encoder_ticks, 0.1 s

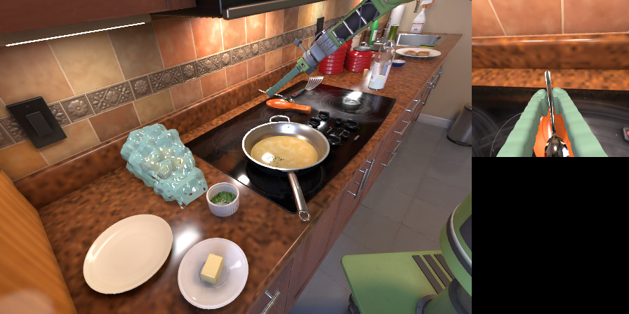R joints 72 69 56 -119 -31 -86, 488 -827 78, 60 -39 -70, -55 -83 -1, 7. Torso joints 116. Camera 655 211 489, 3 -80 -61, -100 2 -7
2868,2838,2688,698,1698,1065,7,116

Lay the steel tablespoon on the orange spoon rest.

2865,2856,2668,694,1696,1058,0,116
